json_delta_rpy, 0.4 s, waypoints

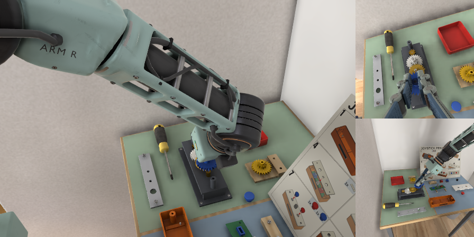R 511 220 121, 0 58 -82, 100 1 0, 14. Base. Camera 362 -263 652, 14 76 -64, 97 -24 -7

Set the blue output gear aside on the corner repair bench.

{"arm": {"position": {"x": -47.3, "y": -11.0, "z": -8.1}, "rotation": {"roll": 0.0, "pitch": -0.1, "yaw": -0.2}, "grip": 0.00}}
